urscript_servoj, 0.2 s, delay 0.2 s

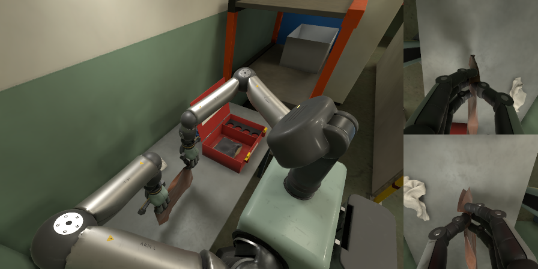R joints 114 26 -120 107 -65 14 -17, 510 -125 232, 2 0 -100, -99 -12 -2, 1, tips 0 -10 145, 23 -2 143, 0 8 148, -23 -1 146. L joints 114 28 -118 115 -67 11 0, 477 128 233, 3 1 -100, 99 10 3, 0, tips 0 10 144, 23 3 143, 0 -8 148, -23 2 145. Torso joints 813. Base. Camera 102 329 1016, 43 -59 -69, -82 -58 -1
servoj([1.9888, 0.4490, -2.0910, 1.8740, -1.1408, 0.2373, -0.3027]) # right
rq_move(253) # right
set_thumb([0.000, -0.010, 0.145]) # right
set_index([0.023, -0.002, 0.143]) # right
set_middle([0.000, 0.008, 0.148]) # right
set_ring([-0.023, -0.001, 0.146]) # right
servoj([1.9920, 0.4903, -2.0570, 2.0069, -1.1722, 0.1872, -0.0053]) # left
rq_move(255) # left
set_thumb([0.000, 0.010, 0.144]) # left
set_index([0.023, 0.003, 0.143]) # left
set_middle([0.000, -0.008, 0.148]) # left
set_ring([-0.023, 0.002, 0.145]) # left
set_torso([0.813])
set_base([0.000, 0.000, 0.0000])

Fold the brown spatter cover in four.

servoj([1.9754, 0.3648, -2.1230, 1.7111, -1.0996, 0.2723, -0.4752]) # right
rq_move(255) # right
set_thumb([0.000, 0.005, 0.138]) # right
set_index([0.023, -0.003, 0.143]) # right
set_middle([0.000, -0.004, 0.143]) # right
set_ring([-0.023, -0.006, 0.143]) # right
servoj([1.9823, 0.4970, -2.0620, 1.9708, -1.1827, 0.1629, 0.0669]) # left
rq_move(254) # left
set_thumb([0.000, -0.002, 0.138]) # left
set_middle([0.000, 0.003, 0.143]) # left
set_ring([-0.023, 0.006, 0.143]) # left
set_base([0.000, 0.000, -0.0003])
